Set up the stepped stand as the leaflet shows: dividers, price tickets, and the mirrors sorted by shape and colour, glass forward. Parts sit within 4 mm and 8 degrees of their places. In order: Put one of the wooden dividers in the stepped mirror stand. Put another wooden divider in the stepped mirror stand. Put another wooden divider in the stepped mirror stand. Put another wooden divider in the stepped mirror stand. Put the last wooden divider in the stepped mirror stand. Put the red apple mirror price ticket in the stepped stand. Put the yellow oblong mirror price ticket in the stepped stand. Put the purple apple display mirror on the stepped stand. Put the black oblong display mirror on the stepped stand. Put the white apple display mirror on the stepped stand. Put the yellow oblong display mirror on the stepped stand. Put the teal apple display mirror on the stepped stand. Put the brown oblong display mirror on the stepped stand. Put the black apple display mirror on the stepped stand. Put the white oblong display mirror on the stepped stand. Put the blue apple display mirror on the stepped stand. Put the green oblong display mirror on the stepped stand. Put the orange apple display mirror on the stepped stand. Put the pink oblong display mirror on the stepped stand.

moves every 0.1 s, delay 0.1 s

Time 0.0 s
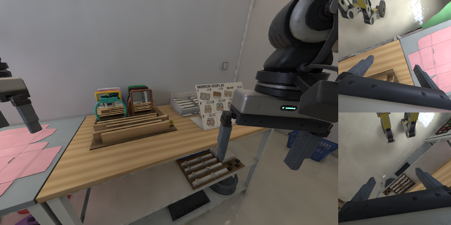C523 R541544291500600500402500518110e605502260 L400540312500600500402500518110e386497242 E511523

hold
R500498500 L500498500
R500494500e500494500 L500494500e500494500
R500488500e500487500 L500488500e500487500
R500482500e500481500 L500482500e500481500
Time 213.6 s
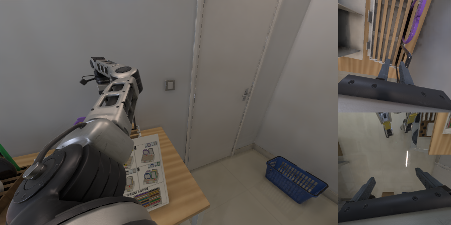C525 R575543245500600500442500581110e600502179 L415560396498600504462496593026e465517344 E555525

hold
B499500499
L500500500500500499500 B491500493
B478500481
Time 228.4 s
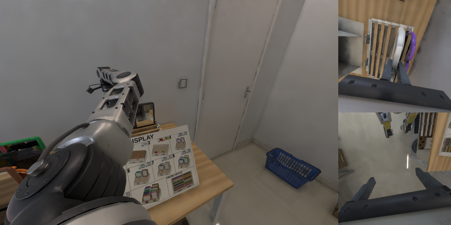C525 R575543245500600500442500581110e600502179 L418571399500600500458500591015e465522345 E555525

L498509503
L498506505
L497504506
L498506504
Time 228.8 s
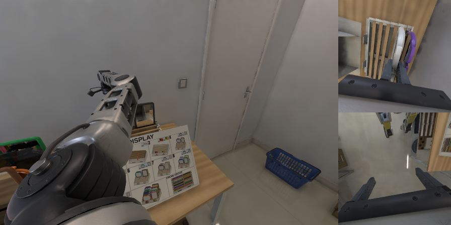C525 R575543245500600500442500581110e600502179 L417575401500600500458500591015e463524345 E555525

L499510501
L501515499
L501518498
L501518499
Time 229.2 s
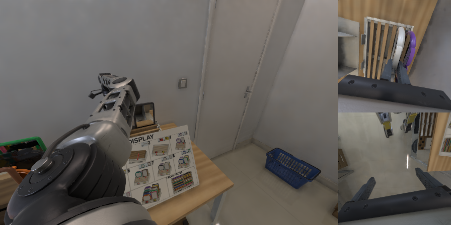C525 R575543245500600500442500581110e600502179 L416580401500600500458500591015e462526346 E555525

L500517499
L500513499
L500509499
hold
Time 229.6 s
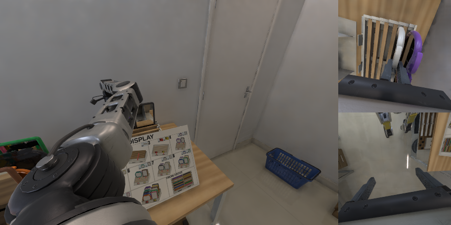C525 R575543245500600500442500581110e600502179 L416587401500600500458500591015e463529346 E555525

L500502500
hold
hold
L500502500499500500510
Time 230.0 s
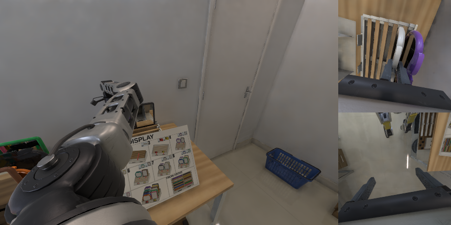C525 R575543245500600500442500581110e600502179 L416588401500600500458500591015e463530346 E555525

L500502500499500500506
L500501500500500500500
hold
hold
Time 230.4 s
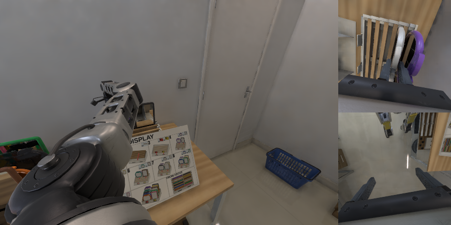C525 R575543245500600500442500581110e600502179 L416588401500600500458500591021e463530346 E555525

hold
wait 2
L500490500
L500481500
L500473500
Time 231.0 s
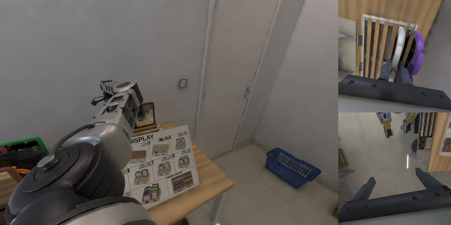C525 R575543245500600500442500581110e600502179 L416587401500600500458500591021e463529346 E555525

L500470500
L498470499
L496473496
L490481489
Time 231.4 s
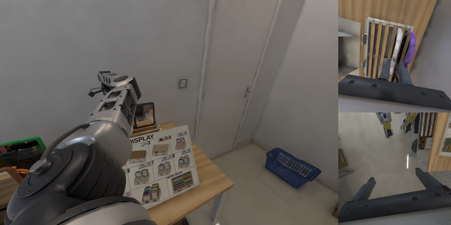C525 R575543245500600500442500581110e600502179 L416574401500600500458500591021e462524345 E555525

L483490483
L475497475
L470501470
L470504470
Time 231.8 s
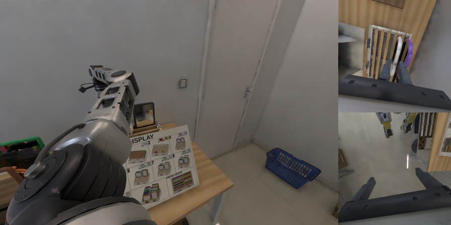C525 R575543245500600500442500581110e600502179 L409569394500600500458500591021e461520344 E555525

L473507473
L479508479
L485507484
L492503492
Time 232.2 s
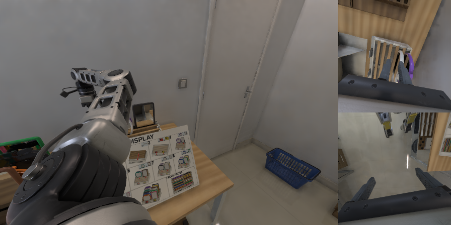C525 R575543245500600500442500581110e600502179 L398572382500600500458500591021e459520344 E555525

L497501497
hold
hold
B499500500
B495500500
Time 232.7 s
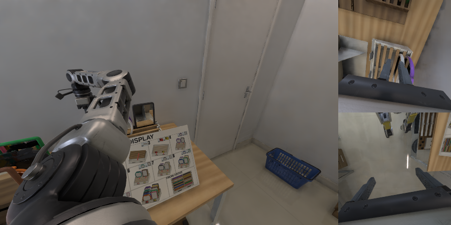C525 R575543245500600500442500581110e600502179 L396572380500600500458500591021e458520344 E555525

B487500500
B477500501
B468500501
B460500501
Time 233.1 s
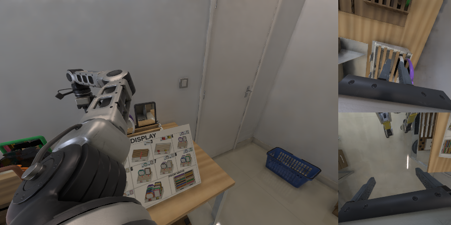C525 R575543245500600500441500581110e600502179 L396572380500600500458500591021e458520343 E555525

B452500501
B445500501
B440500501
B436500502
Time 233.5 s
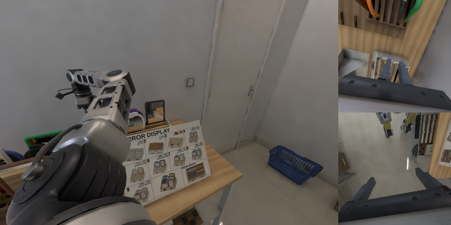C525 R575543245500600500442500581110e600502179 L396572380500600500458500591021e458520343 E555525

B433500502
B431500502
B430500501
B430500501
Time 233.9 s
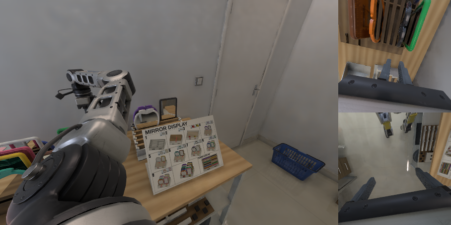C525 R575543245500600500442500581110e600502179 L396572380500600500458500591021e458520344 E555525

B432500502
B436500502
B440500501
B446500501
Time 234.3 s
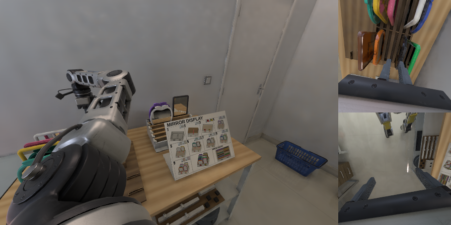C525 R575543245500600500442500581110e600502179 L396572380500600500458500591021e459520344 E555525

B453499501
B460499501
L501500501 B468500501
B477501501
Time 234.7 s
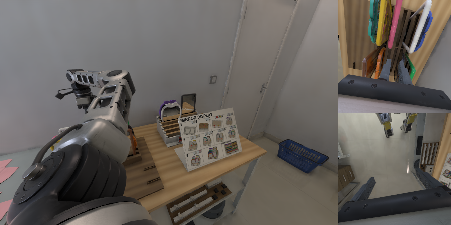C525 R575543245500600500442500581110e600502179 L396572380500600500458500591021e459520344 E555525

B487500500
hold
hold
hold
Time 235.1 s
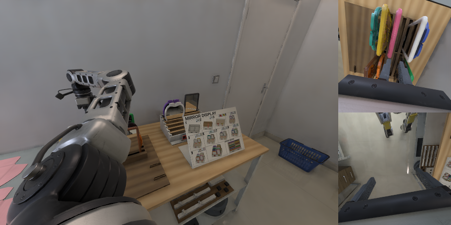C525 R575543245500600500442500581110e601502179 L396573380500600500458500591021e459520344 E555525

hold
hold
hold
hold
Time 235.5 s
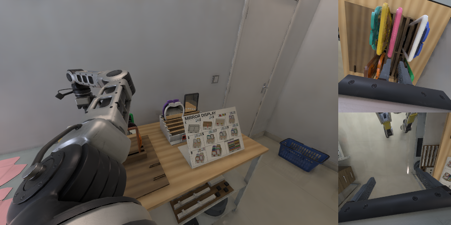C525 R575543245500600500442500581110e600502179 L396572380500600500458500591021e458520344 E555525

hold
L495500491
L490500480
L484500468
L481500462
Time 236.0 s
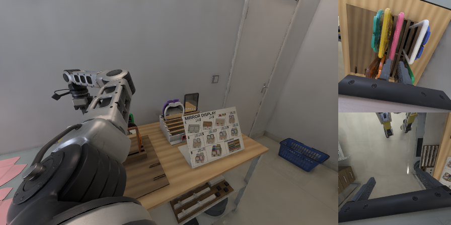C525 R575543245500600500442500581110e600502179 L394572376500600500458500591021e458519343 E555525

L481500462
L483500467500501500505
L487500476
L491500484
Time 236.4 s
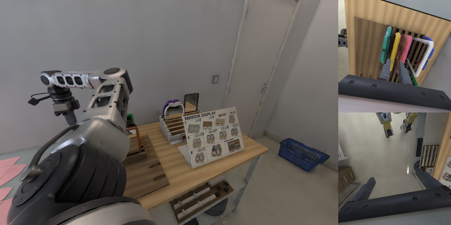C525 R575543245500600500442500581110e600502179 L386572360500600501458500591026e456518343 E555525

L496500492499500500500
hold
hold
hold
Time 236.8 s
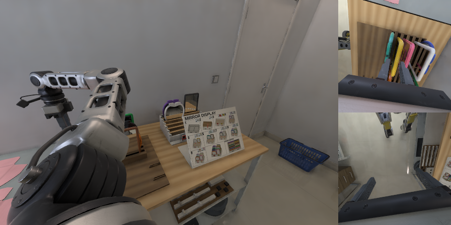C525 R575543245500600500442500581110e600502179 L384572356500600500459500591026e455518342 E555525

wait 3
L503508504
L505516508
L506522510
L506524510
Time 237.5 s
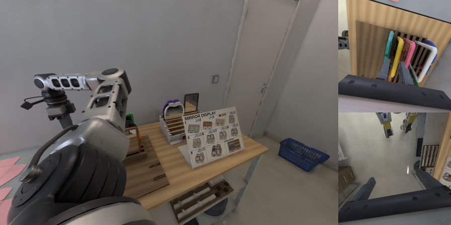C525 R575543245500600500442500581110e600502179 L385576358500600500458500591026e456519343 E555525

L505523507
L502520503
L500516500
L500513499
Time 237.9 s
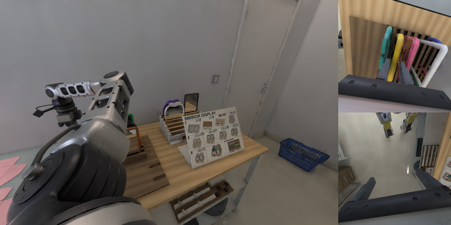C525 R575543245500600500442500581110e600502179 L387585361500600500459500591026e456521344 E555525

L500508499
hold
L500500500
L500499500500500500474
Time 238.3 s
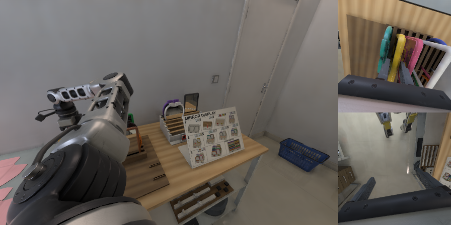C525 R575543245500600500442500581110e600502179 L387589360500600500459500591026e456522344 E555525

hold
hold
hold
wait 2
L500490500
